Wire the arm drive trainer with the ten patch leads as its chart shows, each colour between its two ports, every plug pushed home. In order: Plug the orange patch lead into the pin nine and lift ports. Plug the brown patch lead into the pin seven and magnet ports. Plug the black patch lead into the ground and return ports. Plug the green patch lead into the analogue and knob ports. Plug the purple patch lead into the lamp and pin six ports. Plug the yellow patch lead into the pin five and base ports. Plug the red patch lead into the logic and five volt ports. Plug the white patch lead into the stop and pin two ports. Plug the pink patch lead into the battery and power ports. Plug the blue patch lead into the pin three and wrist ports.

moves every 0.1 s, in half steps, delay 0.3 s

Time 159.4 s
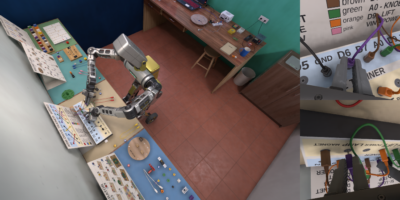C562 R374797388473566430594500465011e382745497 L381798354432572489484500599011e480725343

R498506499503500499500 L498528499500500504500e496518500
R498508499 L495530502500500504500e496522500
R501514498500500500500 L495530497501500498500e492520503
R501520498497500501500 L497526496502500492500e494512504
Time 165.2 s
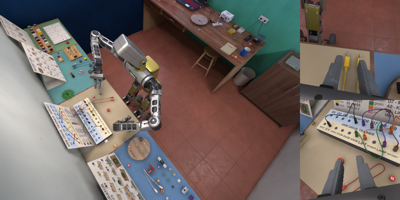C562 R404757407494567426401505513024e391717518 L487796346556574538555501417028e524732327

R500500500
L501508503500498500491
L505522504498494499500
L508534506498492499500
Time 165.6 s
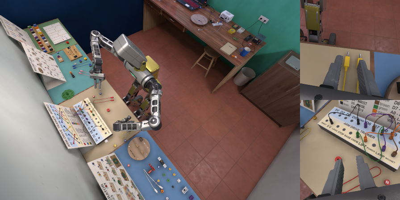C562 R405757407494567426400500508024e391717518 L487796346556574537555501417028e524732327

L508540506500492500500
L506538505500494500500
L505534504e496504500
L505530504e496502500
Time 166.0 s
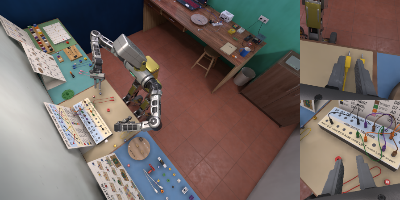C562 R405756407494567426400500508024e391717518 L488801347555574539559500419019e525733326

L505528504
L505522503
L502512501
hold
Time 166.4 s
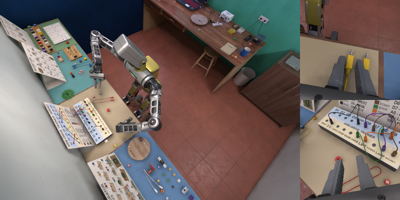C562 R405757407494567426400500508024e391717518 L489809348554574540560500420019e524736326

L500500500
hold
R500500500500500500516 L500498500500498500481
hold
L500500500
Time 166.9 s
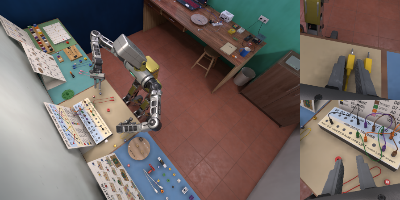C562 R405756407494567426400500508024e391717518 L490810348554574540560500420019e524737326

hold
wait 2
L500486500
L500462500499500502500
L499444502500498504500
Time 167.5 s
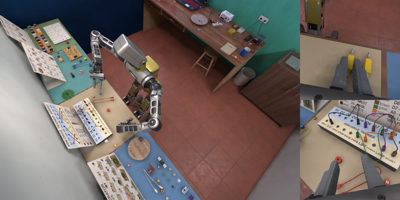C562 R405756407494567426400500508040e391717518 L489810349553574541561500421011e524737326

L499438502502494505500
L497434501504490506500
L497428501505488509500
L496412503505488512500e541474507
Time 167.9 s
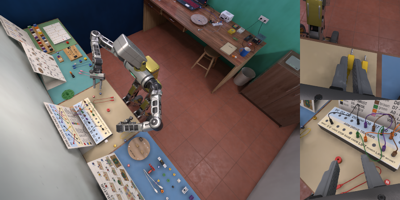C562 R405756407494567426400500508040e391717518 L489804349552575541561500421011e527734326

L496394505505486512500e542466510
L494380504505482513500
L494376504505480516500
L494376504509478518500
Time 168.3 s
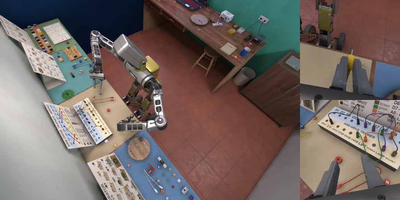C562 R405756407494567426400500508040e391717518 L489785349541578548568508427011e538728328

L491376505510476520500
L486376511510476521500e525476512
L481380520509474522500e519474511
R500500500 L474386530509474522500e511474510
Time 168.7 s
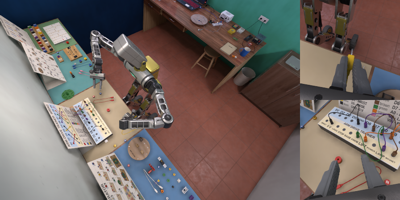C562 R405757407494567426400500508040e391717518 L488762350526579555575518437011e544724330

L467394540510474521500
L461402548510474520500
L456406554512474521500
L452412561511474523500
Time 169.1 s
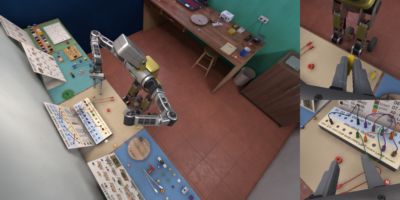C562 R405756407494567426400500508040e391717518 L483734355500578563582537455011e549718333

L446416569511474523500e496470509
L434424575513474524500e491468509
L423436576513474524500e485468508
L413450573514474522500e477468506
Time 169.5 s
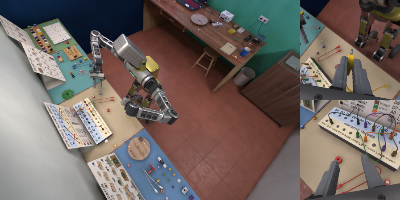C562 R405757407494567426400500508040e391717518 L475716365479572566582550472011e548715334

L406458565514476522500e470468507
L398464557513476524500e463468507
L395470551513476524500e458466508
L404474542512478521500
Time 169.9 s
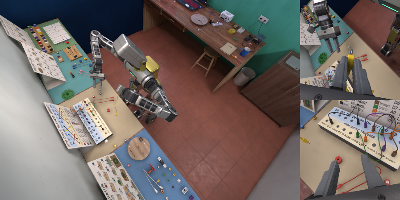C562 R405756407494567426400500508040e391717518 L457701383453559565575566494011e542705336

L422480533509482518500
L436486522506484514500
L437492514505486512500
L440494508506488510500
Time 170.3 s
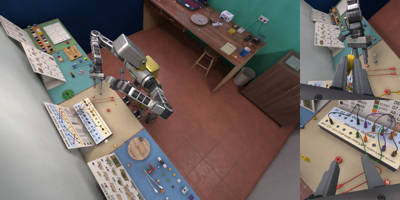C562 R405757407494567426400500508040e391716518 L439695392436547561565575510011e536700337

L445498504506490510500
L460500500503492508500
L480500499
hold
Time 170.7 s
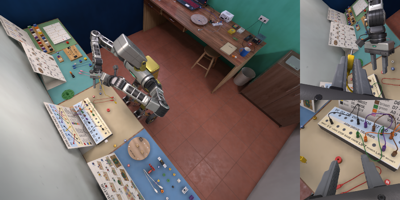C562 R405757407494567426400500508040e391716518 L425693396427538557557580520011e529696339

L500500500500500500500
hold
hold
hold
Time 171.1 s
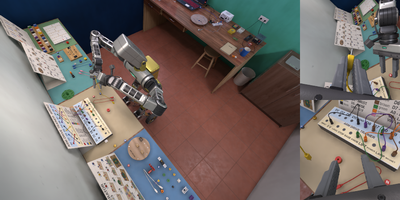C562 R405757407494567426400500508040e391717518 L420693396424535555553582523011e526695340

hold
hold
hold
hold
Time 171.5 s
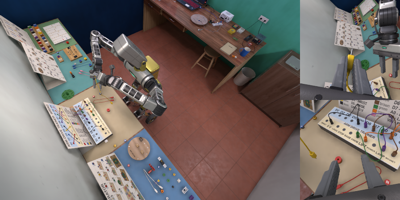C562 R405757407494567426400500508040e391717518 L420693396424535555553582523011e526695340

hold
hold
hold
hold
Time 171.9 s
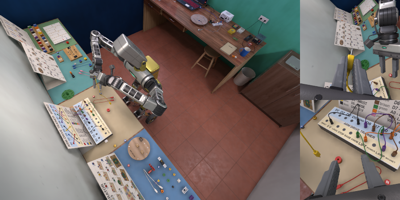C562 R405757407494567426400500508040e391717518 L420693396424535555553582523011e526695340

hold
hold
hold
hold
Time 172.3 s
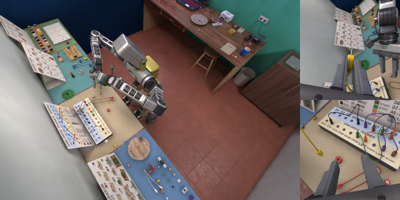C562 R405757407494567426400500508040e391717518 L420693396424535555553582523011e526695340

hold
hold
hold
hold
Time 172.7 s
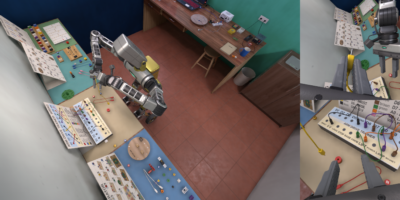C562 R405757407494567426400500508040e391717518 L420693396424535555553582523011e526695340

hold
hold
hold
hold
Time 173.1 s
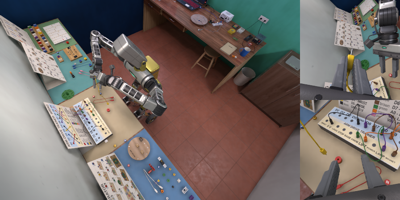C562 R405757407494567426400500508040e391717518 L420693396424535555553582523011e526695340

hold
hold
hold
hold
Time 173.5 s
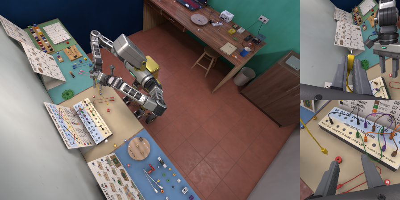C562 R405757407494567426400500508040e391717518 L420693396424535555553582523011e526695340

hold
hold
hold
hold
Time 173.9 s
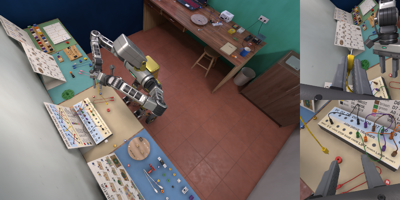C562 R405757407494567426400500508040e391717518 L420693396424535555553582523011e526695340

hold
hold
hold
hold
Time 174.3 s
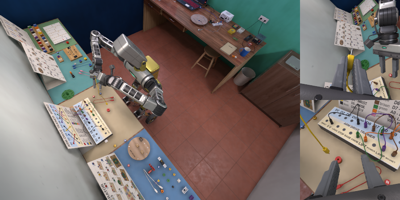C562 R405757407494567426400500508040e391717518 L420693396424535555553582523011e526695340

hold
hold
R526530484503508499500
R551560465506516501500
R564572456508518502500
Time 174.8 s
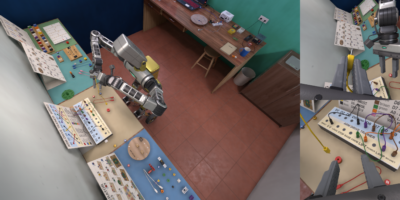C562 R405757407494567426400500508040e391717518 L420693396424535555553582523011e526695340

R564570456506520501500 L501500498
R562568455507520499500e489498350
R555564451505518498500e503508352
R529542445503512499500e509512391
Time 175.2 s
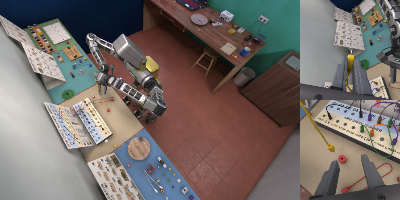C562 R417770399484571431402498521040e386713494 L420693396424535555553582523011e526695340

R504520442502506501500
R492508449
R493504461
R497502479
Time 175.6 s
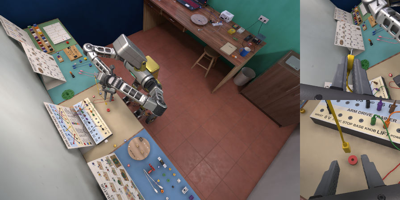C562 R423780388478573435404498530040e387714470 L420693396424535555553582523011e526695340

hold
hold
hold
R497500501500500500460
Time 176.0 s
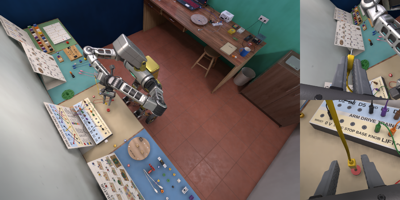C562 R423780382478573435404498529040e388715466 L420693396424535555553582523011e526695340

hold
R500500500
hold
hold
hold
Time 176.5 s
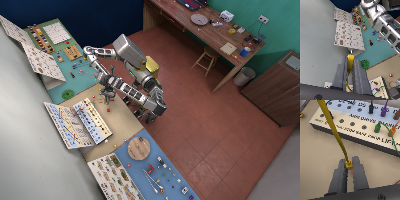C562 R422780382478573435404498530011e388715467 L420693396424535555553582523011e526695340

L494518477487502505500
L482552438463508513500e497526483
L472576404446512518500e494538477
L470584394439512519500
L469584396438512518500
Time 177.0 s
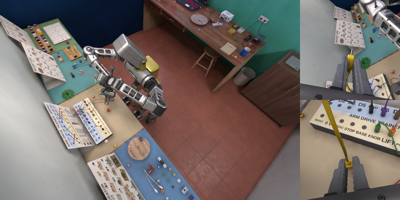C562 R423780382478573435404498530011e388715467 L419695393424537553551584516011e526696339

L469582396438514517500
R488496488500502500500 L469582396439516515500
R468490464498504499500 L471582396438518512500e484532488
R455486447 L470584398437518511500
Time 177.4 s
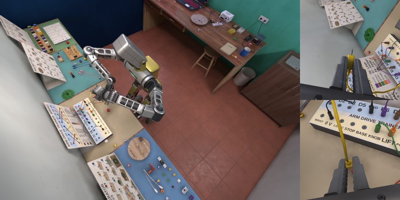C562 R423780382478573435404498529011e388715467 L413713371422547542539588473011e524705334

R450486442499504497500 L469586400437520509500
R449486441498504499500 L468596415436522509500
R450486442496504498500 L466610441435524506500
R451494445 L466620470434524503500e465522498
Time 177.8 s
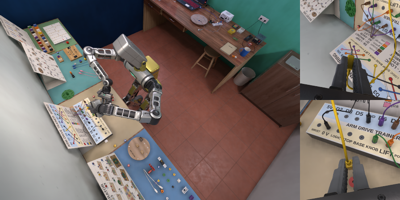C562 R416778374477573435405498532011e388715465 L406731349423556529525569432011e520712331

R454510448498504499500 L467626490437526500500e461514503
R461530456 L470628501445524500500
R470544465498502499500 L476630504453518499500
R480556477 L484628505469512500500
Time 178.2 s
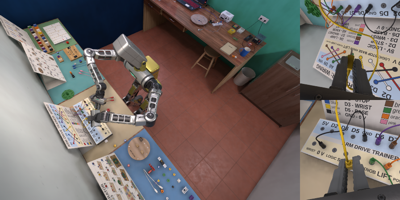C562 R405777362476572435406500534011e389715462 L399755338424564514508531405011e514720329

R490568488 L491628505485508499500
R497558496 L497602501494502499500e477536502
R500530500 L500550500e486516502
Le497500501
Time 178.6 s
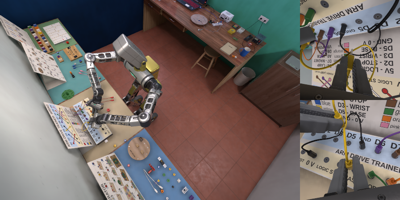C562 R399787355476572435406501535011e390722456 L394782339426567505495502400011e505725330

L502498501
hold
hold
R499506497499500502500 L499508497
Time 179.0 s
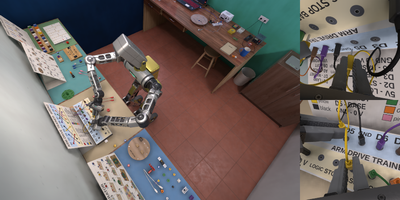C562 R399793355476572435407501535011e389727454 L394792339426567504495500400011e502730330

R500514496 L498514495500502500500
R499518497 L500518496
R500516500 L501514498
R500512500 L500512500
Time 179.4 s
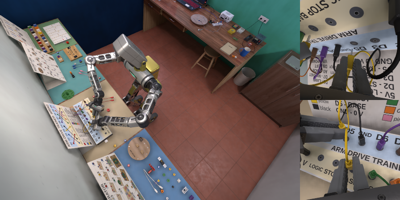C562 R399794355475571435406500535011e390728454 L394794338426567504495500400011e502731331

R499508497 L497508501
R500506500 L500510500
R501508503 L502512501
R499512502 L502516501
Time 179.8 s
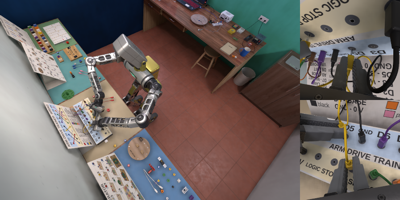C562 R399796355475571434407500535011e390730453 L394795338426567504494500400011e502732330

R500514500 L500520500
L498520499
hold
hold
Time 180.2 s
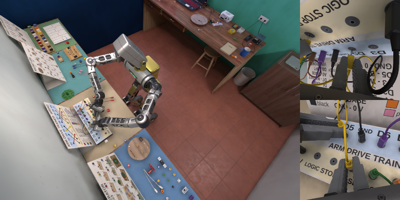C562 R399797355475571434407500535011e389731453 L394796338425566504494500400011e502732330

hold
L500508500
L500498500
L498494499
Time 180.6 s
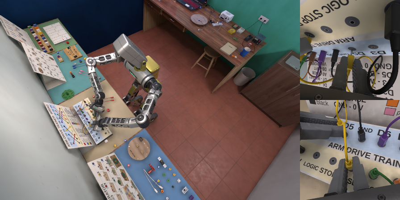C562 R399798355475571434407500536011e389731453 L394796338425566504494500400011e502733330

L500494500
L502502501
L501506498
L500508500
